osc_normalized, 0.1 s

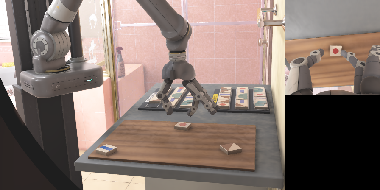R 496 275 69, 1 1 -100, 86 52 1, 52, tips 0 -39 176, 30 120 161, 0 36 179, -30 124 157. Base. Camera 1471 -527 472, -80 53 -26, 57 82 -6

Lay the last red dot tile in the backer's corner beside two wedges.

[0.023, -0.009, -0.031, 0.005, -0.001, -0.008, 0.32, 0.000, 0.000, 0.000, 0.000, 0.000, 0.000, 0.000, 0.000, 0.000, 0.000, 0.000, 0.000, 0.000, 0.000, 0.000]
